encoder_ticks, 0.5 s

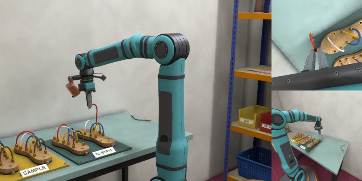R joints -8 -4 109 -4 76 -66, 602 56 159, -1 -8 -100, -97 26 -1, 10. Camera -980 1003 627, 77 -61 -21, -62 -79 1
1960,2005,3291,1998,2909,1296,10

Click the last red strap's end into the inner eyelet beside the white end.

1756,2097,3349,1738,3029,1579,0
